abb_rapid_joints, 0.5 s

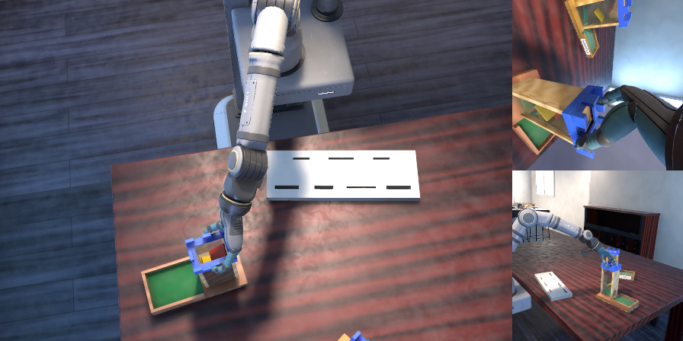R joints 7 27 -11 89 -29 19 -18, 598 -220 218, 7 -67 -74, 98 18 -8, 67, tips 13 1 105, 17 82 106, 4 80 105. Torso joints 504. Base. Camera 936 -139 1398, -39 3 -92, 14 99 -3
MoveAbsJ [7.3,26.8,-11.5,88.6,-28.5,18.7,-18.5], vmax, fine, tool0;
g_MoveTo 67.0;
Set_thumb [13.2,1.1,104.7];
Set_index [17.3,81.6,106.2];
Set_middle [3.8,79.8,105.5];
Set_torso [503.9];
Set_base [0.0,0.0,0.0];

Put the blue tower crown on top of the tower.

MoveAbsJ [11.5,25.8,-8.2,90.9,-25.0,14.6,-20.1], vmax, fine, tool0;
g_MoveTo 52.2;
Set_thumb [12.6,12.4,105.2];
Set_index [17.1,79.8,106.5];
Set_middle [3.5,71.3,105.1];
Set_base [0.1,0.0,0.0];
